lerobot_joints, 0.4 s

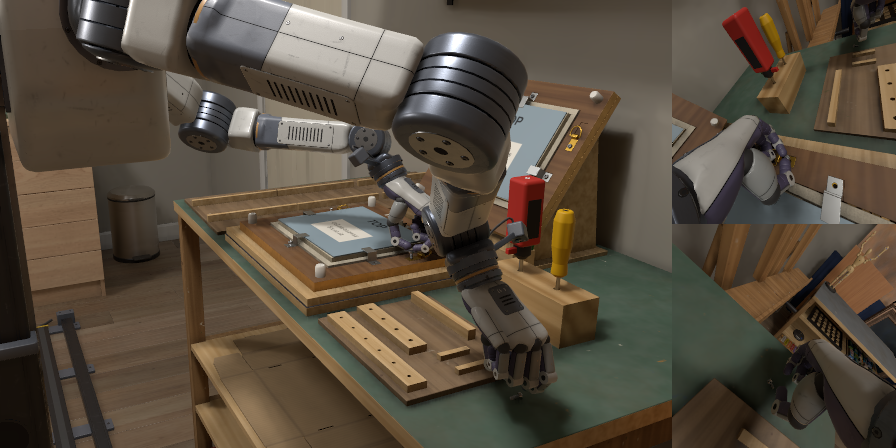R joints 73 50 -115 98 47 -85 147, 476 -369 23, 0 0 -100, 14 -99 0, 9, tips 17 30 107, 18 64 108, 6 44 74, -10 40 66, -21 39 59. L joints 46 24 -60 77 66 -53 -10, 578 29 58, -13 -11 -98, -63 77 0, 0, tips 18 -35 106, 19 -54 108, 7 -43 72, -10 -40 64, -21 -39 57. Torso joints 821. Base. Camera -82 -974 493, 43 85 -30, 89 -45 0
{"right_j1.pos": 73.2, "right_j2.pos": 50.1, "right_j3.pos": -115.1, "right_j4.pos": 98.5, "right_j5.pos": 47.1, "right_j6.pos": -85.2, "right_j7.pos": 147.4, "right_grip.pos": 9, "right_thumb_x.pos": 17.4, "right_thumb_y.pos": 29.9, "right_thumb_z.pos": 106.6, "right_index_x.pos": 18.0, "right_index_y.pos": 63.9, "right_index_z.pos": 108.1, "right_middle_x.pos": 6.3, "right_middle_y.pos": 43.8, "right_middle_z.pos": 74.3, "right_ring_x.pos": -9.7, "right_ring_y.pos": 40.1, "right_ring_z.pos": 65.7, "right_little_x.pos": -21.1, "right_little_y.pos": 39.1, "right_little_z.pos": 59.2, "left_j1.pos": 46.3, "left_j2.pos": 24.2, "left_j3.pos": -60.5, "left_j4.pos": 77.3, "left_j5.pos": 65.9, "left_j6.pos": -52.9, "left_j7.pos": -9.6, "left_grip.pos": 0, "left_thumb_x.pos": 17.6, "left_thumb_y.pos": -35.1, "left_thumb_z.pos": 106.3, "left_index_x.pos": 18.9, "left_index_y.pos": -53.6, "left_index_z.pos": 107.8, "left_middle_x.pos": 6.8, "left_middle_y.pos": -43.5, "left_middle_z.pos": 71.8, "left_ring_x.pos": -9.5, "left_ring_y.pos": -40.2, "left_ring_z.pos": 63.6, "left_little_x.pos": -20.8, "left_little_y.pos": -39.4, "left_little_z.pos": 57.3, "t1.pos": 821.4, "forward.pos": 0.0, "left.pos": 0.0, "turn_left.pos": 0.0}

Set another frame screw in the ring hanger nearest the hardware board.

{"right_j1.pos": 73.2, "right_j2.pos": 50.1, "right_j3.pos": -115.1, "right_j4.pos": 98.5, "right_j5.pos": 47.1, "right_j6.pos": -85.1, "right_j7.pos": 147.4, "right_grip.pos": 9, "right_thumb_x.pos": 18.1, "right_thumb_y.pos": 30.1, "right_thumb_z.pos": 106.7, "right_index_x.pos": 18.0, "right_index_y.pos": 63.9, "right_index_z.pos": 108.0, "right_middle_x.pos": 6.3, "right_middle_y.pos": 43.4, "right_middle_z.pos": 74.1, "right_ring_x.pos": -9.8, "right_ring_y.pos": 40.2, "right_ring_z.pos": 65.5, "right_little_x.pos": -21.6, "right_little_y.pos": 39.5, "right_little_z.pos": 58.9, "left_j1.pos": 46.2, "left_j2.pos": 24.0, "left_j3.pos": -60.4, "left_j4.pos": 76.7, "left_j5.pos": 66.1, "left_j6.pos": -52.6, "left_j7.pos": -10.0, "left_grip.pos": 0, "left_thumb_x.pos": 17.7, "left_thumb_y.pos": -36.4, "left_thumb_z.pos": 105.7, "left_index_x.pos": 18.8, "left_index_y.pos": -51.8, "left_index_z.pos": 106.9, "left_middle_x.pos": 6.7, "left_middle_y.pos": -43.5, "left_middle_z.pos": 72.2, "left_ring_x.pos": -9.6, "left_ring_y.pos": -40.3, "left_ring_z.pos": 64.1, "left_little_x.pos": -21.0, "left_little_y.pos": -39.4, "left_little_z.pos": 57.7, "t1.pos": 821.4, "forward.pos": 0.0, "left.pos": -0.1, "turn_left.pos": 0.0}
